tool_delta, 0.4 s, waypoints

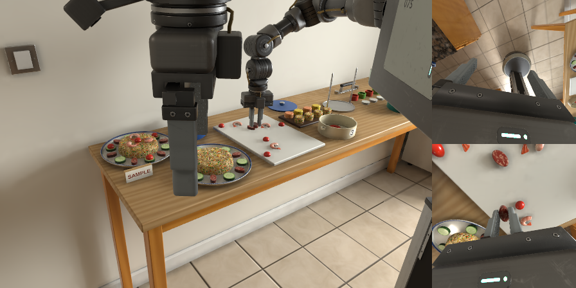R 153 523 1174, 0 100 0, 98 0 20, 19. L -22 163 301, 0 100 0, 5 0 100, 110. Camera 604, 0 46 89, 100 -1 0

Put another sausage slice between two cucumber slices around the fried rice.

R457348504500500513498 L500500500
